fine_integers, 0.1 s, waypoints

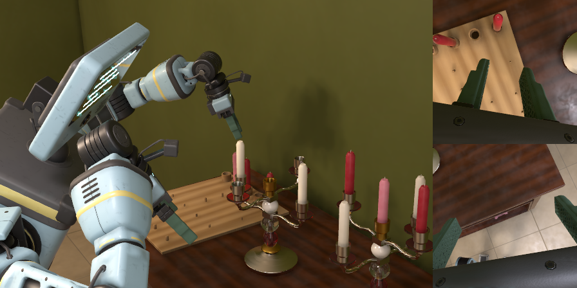R 401 -179 355, 54 20 -82, 34 -94 0, 110. L 526 498 272, 37 0 -93, -3 -100 -1, 37. Base. Camera 493 -1256 928, -2 93 -37, 100 0 -4
40071,-17916,35457,-28538,-5044,-9009,11000,52581,49822,27249,-30827,481,-5908,3672,0,0,0

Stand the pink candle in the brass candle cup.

40016,-17883,35450,-28638,-4931,-8983,11000,52512,54354,24348,-30879,462,-5898,3672,-1,3,-6
